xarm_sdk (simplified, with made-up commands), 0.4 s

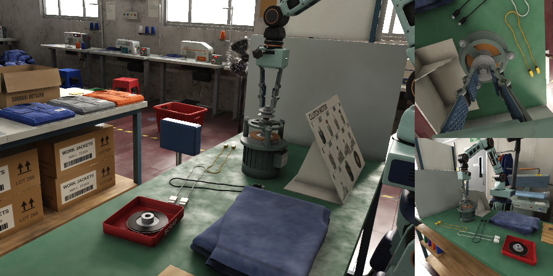R 508 -110 264, 0 0 -100, 100 -1 0, 28. Base. Camera 64 1067 520, 48 -82 -31, -86 -51 5
arm.set_servo_cartesian([508.5, -109.6, 263.6, 180.0, 0.3, 89.5])
arm.set_gripper_position(173)
base.move(0.0, 0.0, 0.0)

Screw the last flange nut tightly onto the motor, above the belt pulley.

arm.set_servo_cartesian([509.0, -109.7, 262.7, 180.0, 0.3, 139.3])
arm.set_gripper_position(1)
base.move(0.0, 0.1, 0.0)
